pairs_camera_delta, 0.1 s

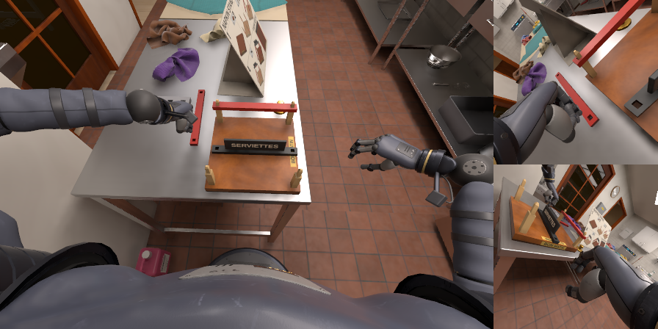R 332 -13 588, -31 21 93, -68 -73 -6, 34, tips 15 22 125, 24 71 126, 6 72 125, -10 40 66, -21 39 60. L -189 -116 664, 0 50 87, -25 84 -48, 0, tips 21 -44 80, 18 -46 124, 6 -43 75, -10 -40 66, -22 -39 60. Base. Head 5 60. Camera 576, 0 -50 -87

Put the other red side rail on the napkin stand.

R: position x=+0 y=+0 z=+0 thumb thumb_x=+0 thumb_y=+0 thumb_z=+0 index index_x=+0 index_y=+1 index_z=+0 ring ring_x=+0 ring_y=+0 ring_z=-1 little little_x=+0 little_y=+0 little_z=+0 | L: position x=-4 y=-16 z=-5 rotation rx=+0.0 ry=+4.0 rz=+6.9 thumb thumb_x=+0 thumb_y=+0 thumb_z=+0 index index_x=-1 index_y=-2 index_z=+1 middle middle_x=+0 middle_y=+0 middle_z=+0 ring ring_x=+0 ring_y=+0 ring_z=+0 little little_x=+0 little_y=+0 little_z=+1 | base forward=+0 left=+0 turn_left=+0.0 | head pan=+0.1 tilt=+0.0
